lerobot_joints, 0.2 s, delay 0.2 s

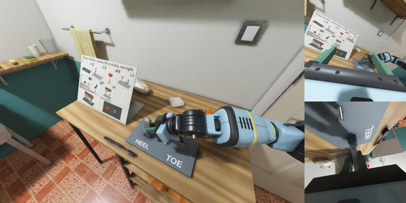R joints 101 41 -84 120 -130 44 -149, 511 -19 70, 43 66 -62, -83 55 0, 15. L joints 26 42 48 139 -79 65 0, 403 338 293, 76 -65 -7, -61 -74 26, 110. Torso joints 356. Base. Camera 217 -7 467, 77 -7 -64, -8 -100 0
{"right_j1.pos": 101.0, "right_j2.pos": 41.3, "right_j3.pos": -83.5, "right_j4.pos": 120.3, "right_j5.pos": -130.1, "right_j6.pos": 44.4, "right_j7.pos": -148.6, "right_grip.pos": 14, "left_j1.pos": 25.8, "left_j2.pos": 41.6, "left_j3.pos": 47.9, "left_j4.pos": 139.0, "left_j5.pos": -79.3, "left_j6.pos": 65.2, "left_j7.pos": 0.4, "left_grip.pos": 100, "t1.pos": 355.7, "forward.pos": 0.0, "left.pos": 0.0, "turn_left.pos": 0.0}

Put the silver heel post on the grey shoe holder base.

{"right_j1.pos": 99.4, "right_j2.pos": 41.1, "right_j3.pos": -84.1, "right_j4.pos": 119.2, "right_j5.pos": -131.6, "right_j6.pos": 43.2, "right_j7.pos": -148.9, "right_grip.pos": 0, "left_j1.pos": 25.9, "left_j2.pos": 41.6, "left_j3.pos": 47.7, "left_j4.pos": 138.9, "left_j5.pos": -79.3, "left_j6.pos": 65.2, "left_j7.pos": 0.3, "left_grip.pos": 100, "t1.pos": 355.7, "forward.pos": -0.1, "left.pos": -0.2, "turn_left.pos": 0.0}
